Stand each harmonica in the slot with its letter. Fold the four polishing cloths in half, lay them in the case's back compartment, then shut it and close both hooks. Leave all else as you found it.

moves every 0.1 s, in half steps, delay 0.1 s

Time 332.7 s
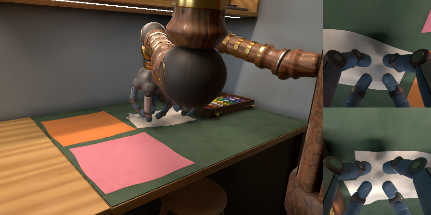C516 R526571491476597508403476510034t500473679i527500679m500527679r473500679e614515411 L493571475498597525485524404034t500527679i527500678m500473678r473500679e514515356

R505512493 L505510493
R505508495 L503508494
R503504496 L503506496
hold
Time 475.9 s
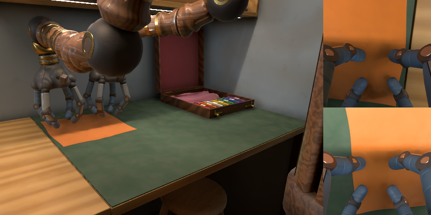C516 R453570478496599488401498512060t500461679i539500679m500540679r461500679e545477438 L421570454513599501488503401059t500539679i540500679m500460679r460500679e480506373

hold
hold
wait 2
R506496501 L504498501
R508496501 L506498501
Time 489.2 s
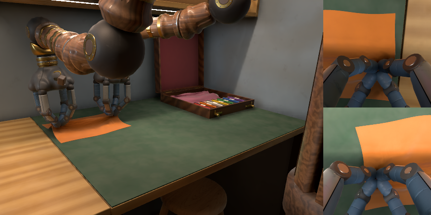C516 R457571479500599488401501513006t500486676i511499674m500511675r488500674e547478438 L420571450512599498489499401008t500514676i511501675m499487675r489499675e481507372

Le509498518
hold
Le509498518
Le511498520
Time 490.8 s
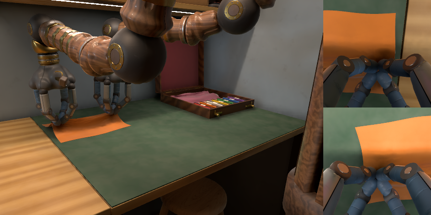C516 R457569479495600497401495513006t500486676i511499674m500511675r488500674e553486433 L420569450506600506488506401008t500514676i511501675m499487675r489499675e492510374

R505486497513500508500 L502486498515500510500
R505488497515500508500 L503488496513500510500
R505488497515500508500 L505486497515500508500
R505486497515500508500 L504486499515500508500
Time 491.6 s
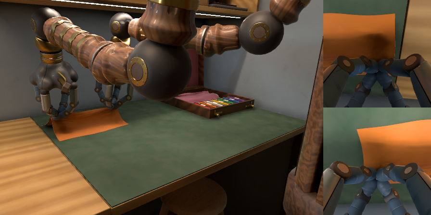C516 R458564479482597519403480510006t500486676i511499674m500511675r488500674e567498424 L421564449492596527485526404008t500514676i511501675m499487675r489499675e502514361

R505484495515500508500 L505484497515502510500
R505484495513500510500 L505484495515500510500
R505484497515502510500 L505484495515500508500
R507486495515502508500 L505484497513500508500
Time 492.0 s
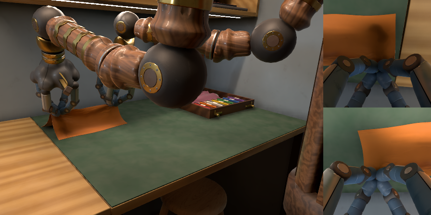C516 R458560478475593529404472507006t500486675i511499674m500511675r488500674e573502420 L421560449486592537482535408008t500514676i511501675m499487675r489499675e508515354

R507484495515500508500 L507484495513500508500
R507484493513500508500 L507484493515502508500
R510482489513500510500 L509482491515502508500
R514482486511502508500 L514480488513500508500
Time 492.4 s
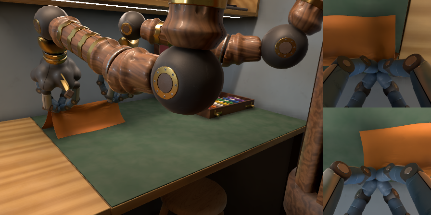C516 R459557477470587538406465505006t500486675i511499674m500511675r488500674e579506417 L422557448481586547479543412008t500514676i511501675m499487675r489499675e513516348

R517480484511502506500 L519478483511500508500
R521478481511500506500 L521478481509502505500
R524478477509500505500 L523478479509502505500
R524478475507502505500 L526478478507500505500
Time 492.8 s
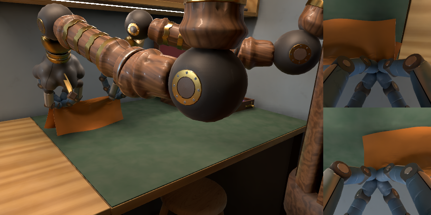C516 R462552474465582546408460502006t500486675i511499674m500511675r488500674e586509413 L425552445477581554476549416008t500514676i511501675m499487675r489499675e519516341

R526478476507502505500 L526476476508500503500
R528476478508502503500 L526476476508502503500
R530478478508502503500 L528478478508502503500
R531480481506502503500 L531480481506502503500
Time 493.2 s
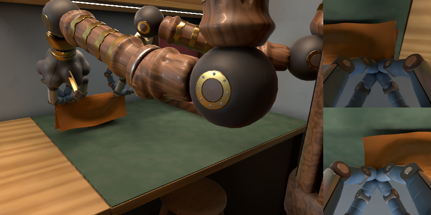C516 R467547469463578551410457500006t500486675i511499674m500511675r488500674e593512410 L430547440475577559474553419008t500514676i511501675m499487675r489499675e526515333

R533482483504500503500 L535482483504500503500
R537482485504500501500 L539482486504500501500
R542484488 L542482488
R546486491498500498500 L546486491498502500500
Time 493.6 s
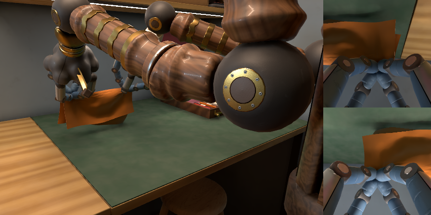C516 R474543465462575554411455499006t500486675i511499674m500511675r488500674e600513407 L437543437474574561473555421008t500514676i511501675m499487675r489499675e532513326

R548486493 L548486493
R548488493498502498500 L550486493498500498500
R549488495496502497500 L549488495497500495500
R549488497496500497500 L551490498
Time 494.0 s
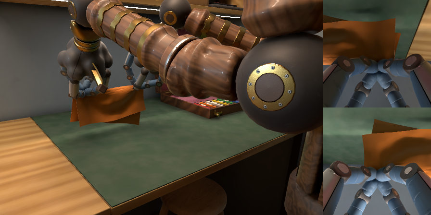C516 R484540464463577553410456500006t500486675i511499674m500511675r488500674e608515405 L447540435475575561473555421008t500514676i511501675m499487675r489499675e537511320

R551490500496500497500 L551488500498500498500
R552490506498500498500 L552490504496500497500
R553492510498500498500 L553492510496500497500
R554494516496500497500 L556494517
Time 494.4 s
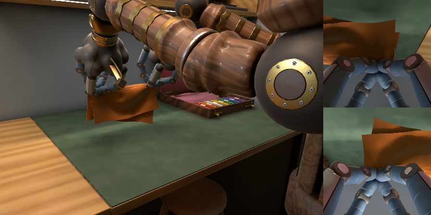C516 R495538464464578551409458501006t500486675i511499674m500511675r488500674e616516403 L458538435476577559474553419008t500514676i511501675m499487675r489499675e540509316

R555496523496502497500 L555494521498500498500
R557496525499502496500 L557496523496500497500
R557496525498500498500 L557498525496502497500
R558498529498500498500 L557498527498502498500
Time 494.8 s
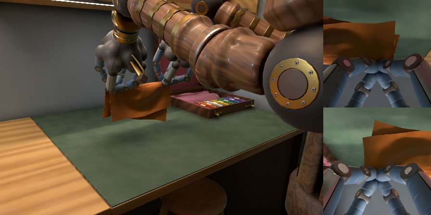C516 R507537468466580549408460502006t500486675i511499674m500511675r488500674e623516402 L470538439477579557475552418008t500514676i511501675m499487675r489499675e541509315

R556498529496500497500 L556496529498500498500
R557498527 L557496527496500497500
R555496527498500498500 L557498525
R553498526 L555498525498500498500
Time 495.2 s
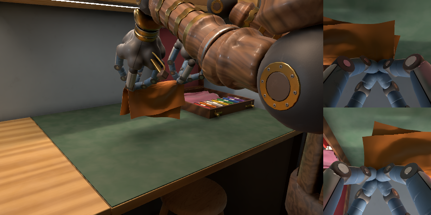C516 R520537475467582547408461503006t500486675i511499674m500511675r488500674e631516399 L483537446479581555476550417008t500514676i511501675m499487675r489499675e540509316

R549496524498502498500e522498499 L551498524498500498500
R547498521 L545496521498502498500
R540498518498500498500 L540496518498502498500
R530498515 L530498513498500498500
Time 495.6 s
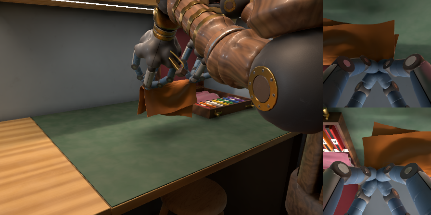C516 R531537480468583546407462504006t500486675i511499674m500511675r488500674e636515398 L494537451480582554476549416008t500514676i511501675m499487675r489499675e538510319

R519498507498500498500 L519500509
R512498504 L511498506
R506498501 L506498501
hold
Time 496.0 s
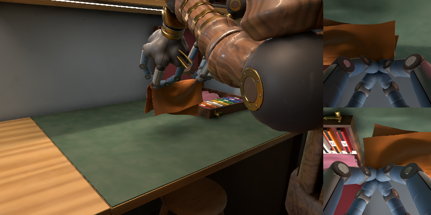C516 R536537483469584545407464504006t500486675i511499674m500511675r488500674e638515397 L499537454481582553477549416008t500514676i511501675m499487675r489499675e537511321

hold
hold
hold
hold
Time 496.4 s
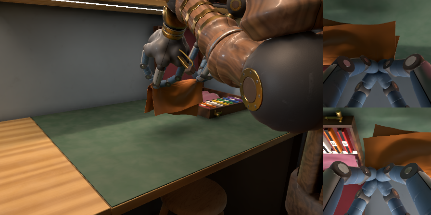C516 R536536483469584545407464504006t500486675i511499674m500511675r488500674e638515397 L499537454481582553477549416008t500514676i511501675m499487675r489499675e537511321

R498500498 L498500498
hold
R498500498
hold
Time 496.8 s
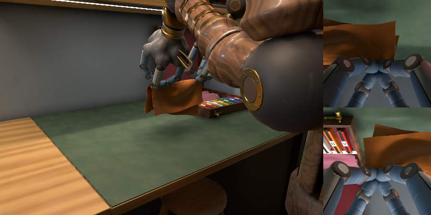C516 R536537483469584545407464504006t500486675i511499674m500511675r488500674e638515397 L499537454481582553477549416008t500514676i511501675m499487675r489499675e537511321

R500498498
hold
L501500496
hold
R501500494498500500500 L501502494498500500500
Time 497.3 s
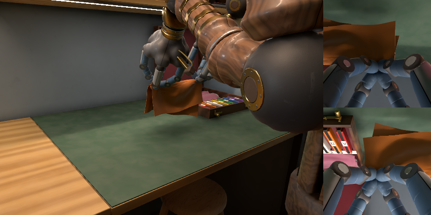C516 R535537483469584545407464504006t500486675i511499674m500511675r488500674e638515397 L499537454481582553477549416008t500514676i511501675m499487675r489499675e537511320

R498500490496500499500 L500506490496500497500
R497502483496500497500 L498510484494500497500
R495504477493500495500 L498516475493498495500
R494504471491498495500 L496522471491498495500
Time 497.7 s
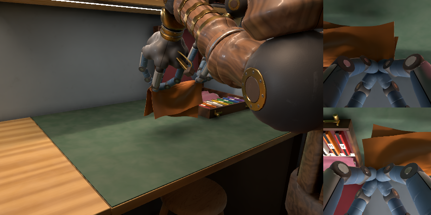C516 R535537480471586543406466505006t500486675i511499674m500511675r488500674e637515397 L499539451482585550478546414008t500514676i511501675m499487675r489499675e538511320

R493504467489498494500 L497524469489500494500
R493504467489500492500 L497524465489500494500
R493506467489500492500 L497524465489498494500
R493508467489498494500 L497526467487498492500
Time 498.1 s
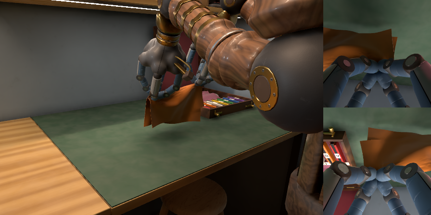C516 R533539473475590535405471507006t500486675i511499674m500511675r488500674e634515399 L498545444486589543481540411008t500514676i511501675m499487675r489499675e539510318

R497508469489498494500 L497524469489500494500
R498510471489500494500 L498522473491500495500e510498500
R502514474491500495500 L501522478491500495500
R505516479493500495500 L503520480490500497500
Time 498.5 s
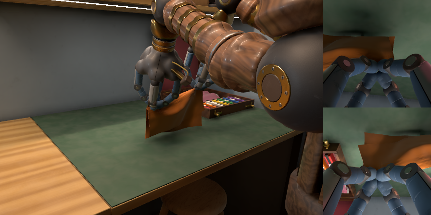C516 R533541466479594528403475509006t500486675i511499674m500511675r488500674e631516400 L497551438490593536483534408008t500514676i511501675m499487675r489499675e540510318

R509518481492500497500 L504518484492498497500
R511522481492498497500 L506516489494498497500
R513522482494498497500 L508516489494500497500
R511522481494500497500 L508516489494500497500
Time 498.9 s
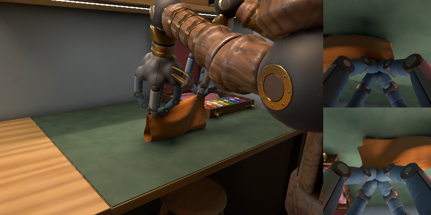C516 R535546462481596522403479509006t500486675i511499674m500511675r488500674e632515399 L498555434492595531484529406008t500514676i511501675m499487675r489499675e541510318

R511524481494500497500 L506516489494500497500
R513524482494500497500 L506516489494500497500
R513522484494500497500 L506516489494500497500
R511520483494500497500 L506516489494500497500
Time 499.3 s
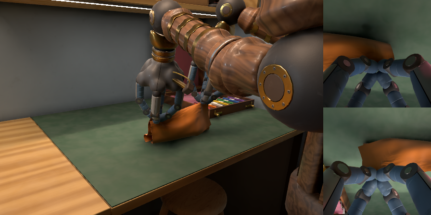C516 R537552458483597518402481510006t500486675i511499674m500511675r488500674e635515398 L500559432494596527485526404008t500514676i511501675m499487675r489499675e541510318

R511522481494500497500 L506518489494500497500
R513522482494500497500 L506516489494500497500
R513522482494498499500 L508514489494500497500
R511522483494498499500 L508514489494500497500
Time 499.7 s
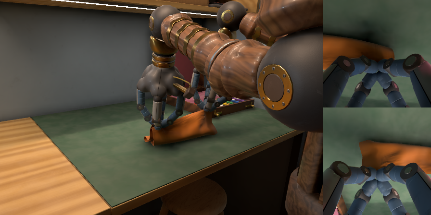C516 R540557455485598514402484511006t500486675i511499674m500511675r488500674e637515396 L501563430497597522486522403008t500514676i511501675m499487675r489499675e541510318

R511520483494500497500 L507514491494500497500
R511520483494500497500 L505512491494498497500m501507497
R513522484494500497500 L505512491494498497500
R513522484494500497500 L508512489494500497500
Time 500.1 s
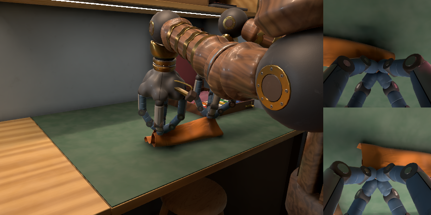C516 R542562451487599510402486511006t500486675i511499674m500511675r488500674e640514395 L503566428499598518487518402008t500514676i511501675m499487675r489499675e541510318

R511520483494500497500 L508512489494502497500r505501497
R511518483494500497500 L507512491494500497500t500495498
R512520486494500497500 L507512491494500497500
R512520486494500499500 L507512491494500497500
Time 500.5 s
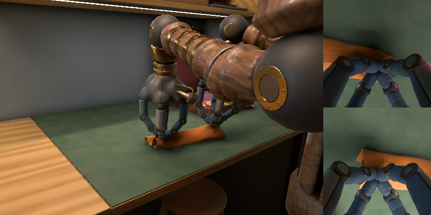C516 R545566447489599505401489511006t500486675i511499674m500511675r488500674e641514394 L504569426501599514487514402007t500514676i511501675m499487676r489499675e540510319

R510518485494500499500 L507510491496500497500i494499497r506501497
R510516485494500497500 L505510491496500497500m501507496
R508514489496500497500 L505508493496500497500
R505510491 L503504494
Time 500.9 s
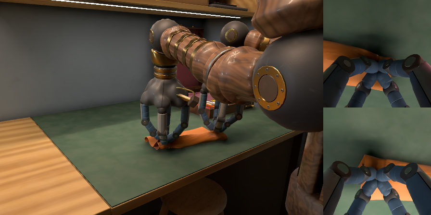C516 R547571445491600501401491512006t500486675i511499674m500511675r488500674e643514393 L505572424503599510487511401007t500514676i511501675m499487676r489499675e540510319

R505506495498500500500 L503502496
R503502496 L503502496498500500500
L502500498
hold
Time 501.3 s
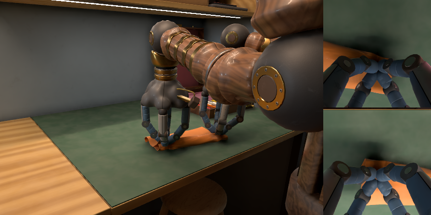C516 R548572444491600500401491512006t500486675i511499674m500511675r488500674e644514393 L506572423503600509487509401007t500514676i511501675m499487676r489499675e540510320

hold
hold
hold
L503500494
L505500491
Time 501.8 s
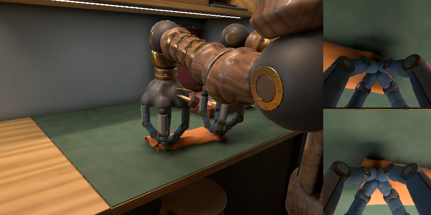C516 R547572444491600500401491512006t500486675i511499674m500511675r488500674e643514393 L506572423503600509487509401007t500514676i511501675m499487676r489499675e540510320

R503500496498500498500 L508498487500500498500
R503498494 L511498483
R503498494498500500500 L513500482498500500500
R505500495498500500500 L513500480496500499500
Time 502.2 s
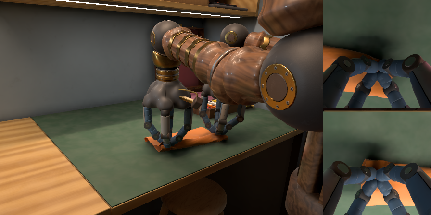C516 R548572443492600499401492512006t500486675i511499674m500511675r488500674e643514393 L508572420504600509487509401007t500514676i511501675m499487676r489499675e541509318

R505500497498500498500 L513500480
R503498496498500498500 L513500482498500498500e500496484
L510500485
L505500491
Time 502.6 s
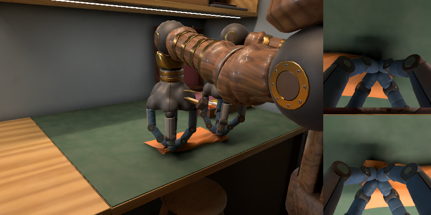C516 R548572442493600497401494512006t500486675i511499674m500511675r488500674e643514393 L511573417505600507487508401007t500514676i511501675m499487676r489499675e542508314

R502500498
R502500498
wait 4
R500498498
L502498498
R500498498 L502496498
